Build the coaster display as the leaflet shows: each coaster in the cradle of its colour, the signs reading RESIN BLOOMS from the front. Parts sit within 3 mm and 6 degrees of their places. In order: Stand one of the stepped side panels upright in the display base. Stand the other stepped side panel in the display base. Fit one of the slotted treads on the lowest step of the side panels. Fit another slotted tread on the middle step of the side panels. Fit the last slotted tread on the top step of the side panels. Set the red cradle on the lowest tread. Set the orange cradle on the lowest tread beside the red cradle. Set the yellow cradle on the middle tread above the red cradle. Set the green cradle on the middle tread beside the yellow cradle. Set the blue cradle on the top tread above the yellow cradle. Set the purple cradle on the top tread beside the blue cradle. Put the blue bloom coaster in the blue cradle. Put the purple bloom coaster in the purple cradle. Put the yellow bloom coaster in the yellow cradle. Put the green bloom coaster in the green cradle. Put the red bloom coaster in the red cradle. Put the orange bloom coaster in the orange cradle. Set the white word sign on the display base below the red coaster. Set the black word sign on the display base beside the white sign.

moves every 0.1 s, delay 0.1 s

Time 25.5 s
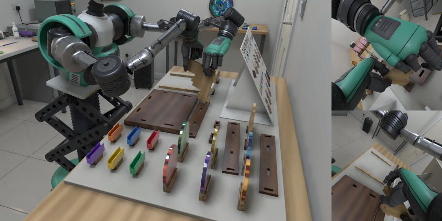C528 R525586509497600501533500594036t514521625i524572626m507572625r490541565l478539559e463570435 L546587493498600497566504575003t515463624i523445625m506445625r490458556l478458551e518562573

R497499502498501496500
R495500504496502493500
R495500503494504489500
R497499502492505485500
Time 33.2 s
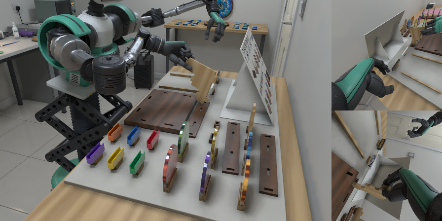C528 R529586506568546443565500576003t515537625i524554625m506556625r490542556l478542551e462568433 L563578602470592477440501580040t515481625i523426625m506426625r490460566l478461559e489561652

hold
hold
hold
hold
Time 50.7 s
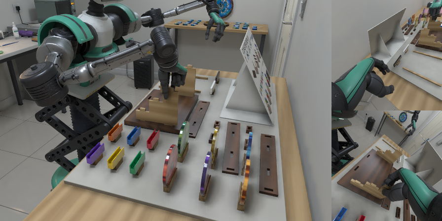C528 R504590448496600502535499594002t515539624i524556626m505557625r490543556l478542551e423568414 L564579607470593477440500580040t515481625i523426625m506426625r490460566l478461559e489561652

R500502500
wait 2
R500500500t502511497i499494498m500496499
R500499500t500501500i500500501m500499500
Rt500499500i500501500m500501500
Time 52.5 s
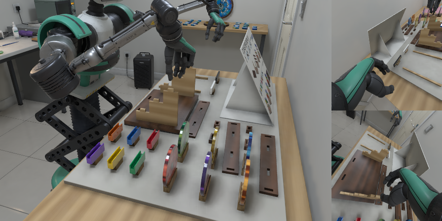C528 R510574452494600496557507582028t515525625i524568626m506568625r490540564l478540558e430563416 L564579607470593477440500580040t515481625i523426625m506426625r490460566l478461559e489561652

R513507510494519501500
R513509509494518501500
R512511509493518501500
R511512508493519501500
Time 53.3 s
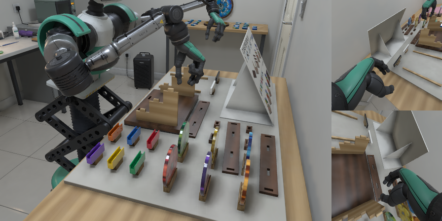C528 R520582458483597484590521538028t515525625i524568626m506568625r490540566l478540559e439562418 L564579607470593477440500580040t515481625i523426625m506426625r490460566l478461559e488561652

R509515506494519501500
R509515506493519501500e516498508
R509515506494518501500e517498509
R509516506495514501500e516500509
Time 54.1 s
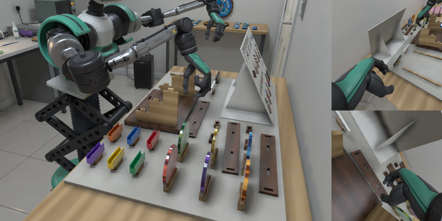C528 R527595462472594480596527495028t515525625i524568626m506568625r490540566l478540559e450563424 L564579607470593477440500580040t515481625i523426625m506426625r490460566l478461559e488561652

hold
B499500501
B491497506
B477492517
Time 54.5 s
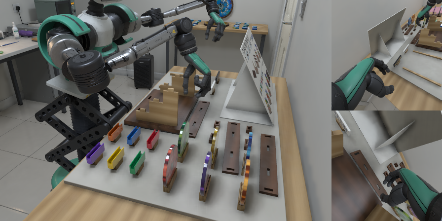C528 R526595463473594480596527495028t515525625i524568626m506568625r490540566l478540559e450563424 L564579607470593477440500580040t515481625i523426625m506426625r490460566l478461559e488561652

B462487529
B452483537
B447481540
B449482538
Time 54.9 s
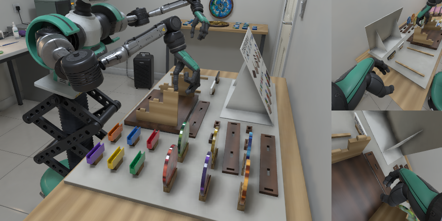C528 R516594472474594478596527503028t515525625i524568626m506568625r490540566l478540559e445563427 L541579620472593475433500575040t515481625i523426625m506426625r490460566l478461559e467561657

B458485532
B473490521
L504502500
L505503500500500501500
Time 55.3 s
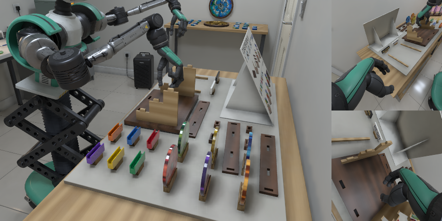C528 R504594480477594476596526511028t515525625i524568626m506568625r490540566l478540559e436563430 L518578629475593472428501569040t515481625i523426625m506426625r490460566l478461559e437561661

hold
hold
hold
hold
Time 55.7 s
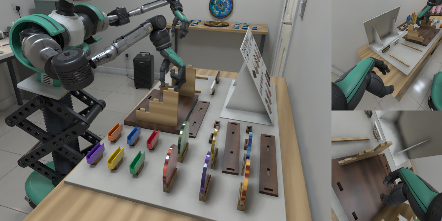C528 R506595480476594476596527511028t515525625i524568626m506568625r490540566l478540559e437563430 L520579629474592472428500569040t515481625i523426625m506426625r490460566l478461559e437561661

hold
hold
hold
hold
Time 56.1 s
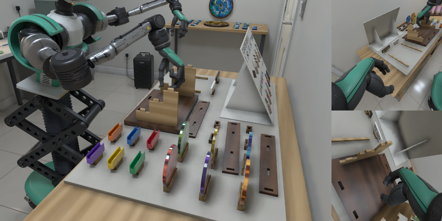C528 R506595480476594476596527511028t515525625i524568626m506568625r490540566l478540559e436563430 L519579629474592472428500569040t515481625i523426625m506426625r490460566l478461559e437561661

R501500500
R510502501499503500500t500494500i500506500m500506500
R521504503498506500500t500491500i500509500m500509500
R527506505497510500500
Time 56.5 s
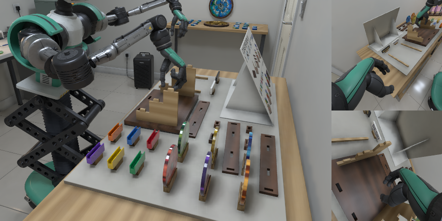C528 R507595480476594476596527509030t514524625i524569626m506569625r490540566l478540559e438563431 L519579629474593472428500569040t515481625i523426625m506426625r490460566l478461559e437561661

R528508505495514500500
R528510504494516500500
R528510504495516500500
R528512503495516500500
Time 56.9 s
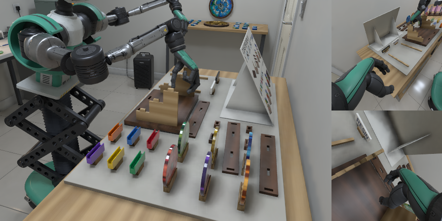C528 R520599482469592475595528487045t514517625i524577626m507577625r490540566l478540559e447563441 L519579629474593472428500569040t515481625i523426625m506426625r490460566l478461559e437561661

R527513503495515500500
R523516503496511499500
R518517503498505499500
R510515501
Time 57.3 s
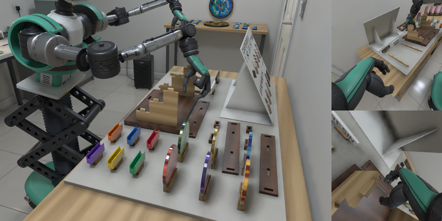C528 R530605483464590476591528469045t514516625i524577626m507577625r490540566l478540559e454563453 L519579629474593472428500569040t515481625i523426625m506426625r490460566l478461559e437561661

R503510500
R500505500
hold
R500501500
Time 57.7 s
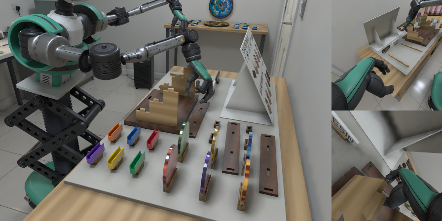C528 R532609483465590476591527469045t514516625i524577626m507577625r490540566l478540559e455565456 L519579629474593472428500569040t515481625i523426625m506426625r490460566l478461559e437561661

hold
hold
hold
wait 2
R500503500
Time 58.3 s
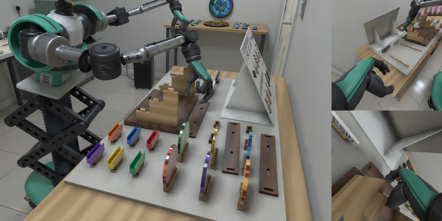C528 R532609483465590476591527469045t514516625i524577626m507577625r490540566l478540559e455565455 L519579629474592472428500569040t515481625i523426625m506426625r490460566l478461559e437561661

R500508500500500501500
R500513500e500502501
R500515500
R500512500
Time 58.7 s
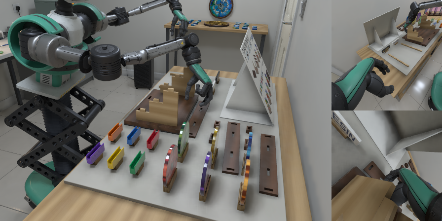C528 R532613483464590476591528469045t514516625i524577626m507577625r490540566l478540559e455566456 L519579629474592472428500569040t515481625i523426625m506426625r490460566l478461559e437561661

R500509500
R500504500
hold
hold
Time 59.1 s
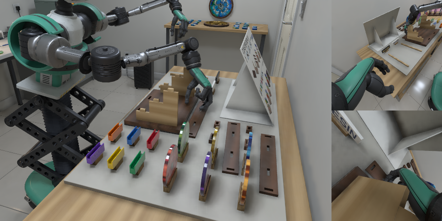C528 R532616483464590476591528469045t514516625i524577625m507577625r490540566l478540559e455567456 L519579629474592472428500569040t515481625i523426625m506426625r490460566l478461559e437561661

hold
R500501500i500501500
R499502500
hold
R501502500i500502500
R504502499
R508502500
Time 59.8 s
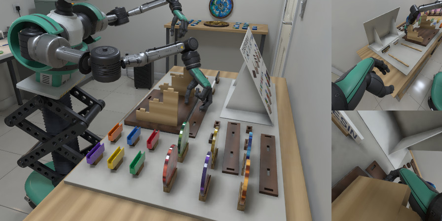C528 R532616483464590476591527469045t514516625i523576625m507577625r490540566l478540559e455568456 L519579629474593472428500569040t515481625i523426625m506426625r490460566l478461559e437561661

R512502500i501505500
R516501500i501506501
R519501500i502507501
R519501501i502509501
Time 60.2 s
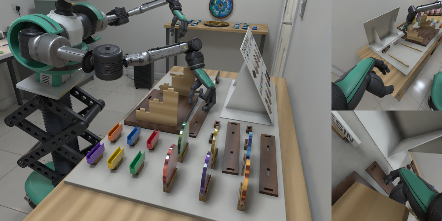C528 R536616483464590476591528469044t514516625i523573624m507577625r490540566l478540559e457567460 L519579629474593472428500569040t515481625i523426625m506426625r490460566l478461559e437561661

R517502501i502509501
R514502500i502510501
R511502500
R508502500i502511501
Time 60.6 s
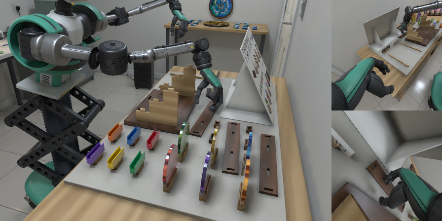C528 R542616483464590476591528469044t514516625i523574625m507577625r490540566l478540559e460566469 L519579629474593472428500569040t515481625i523426625m506426625r490460566l478461559e437561661

hold
Ri502511500
Ri502512500
hold
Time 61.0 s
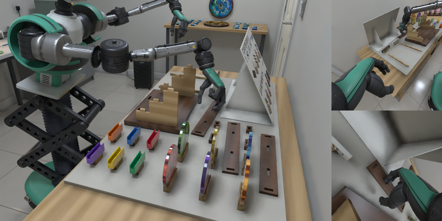C528 R544616483464590476591528469045t514516625i524575625m507577625r490540566l478540559e460565471 L519579629474593472428500569040t515481625i523426625m506426625r490460566l478461559e437561661

hold
hold
R501500500500500500500
R501498500
R500495499
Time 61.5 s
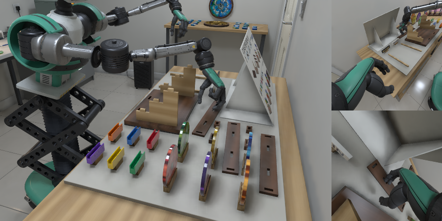C528 R544616483465590476591527469046t514516625i524578625m507577625r490540566l478540559e460565471 L519579629474593472428500569040t515481625i523426625m506426625r490460566l478461559e437561661

R500490495502501498500
R500487490504503495500i500503500
R500486487506504491500i499496500
R499487487506504489500i498492500
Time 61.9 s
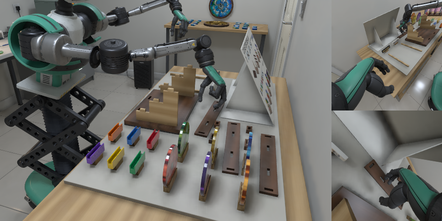C528 R545613482467592479591525468050t514516625i525586625m507577625r490540566l478540559e459565467 L519579629474592472428500569040t515481625i523426625m506426625r490460566l478461559e437561661

R499487487506504490500
R499489489505504492500i499495500
R500493493i500498500
hold
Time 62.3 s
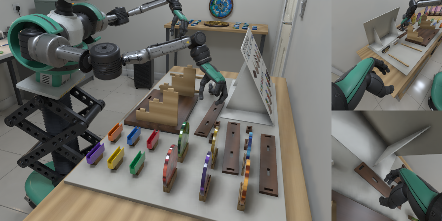C528 R545608477480597487592514464046t514516625i523578625m507577625r490540566l478540559e455565455 L519579629474592472428500569040t515481625i523426625m506426625r490460566l478461559e437561661

hold
hold
Rt501499500i500501500
Rt500493501i498508501m499491497
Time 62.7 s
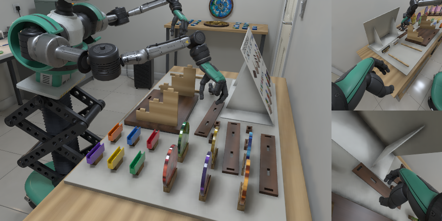C528 R545607476481597488592514464046t514516625i524578625m507577625r490540566l478540559e455565454 L519579629474592472428500569040t515481625i523426625m506426625r490460566l478461559e437561661

Rt500483501i495518501m498475480
Rt500476499i495523499m499468460
Rt501479497i494519497m501479460
Ri496511497m501491473
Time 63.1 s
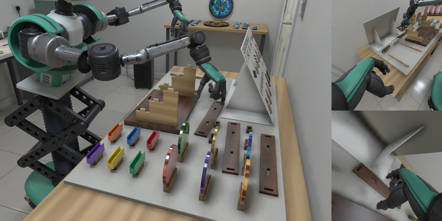C528 R545607476481597488592514464061t515497625i519598626m505547596r490540566l478540559e455565454 L519579629474592472428500569040t515481625i523426625m506426625r490460566l478461559e437561661

Rm501499488
Rt500498500m500499494
Rm500500496
hold
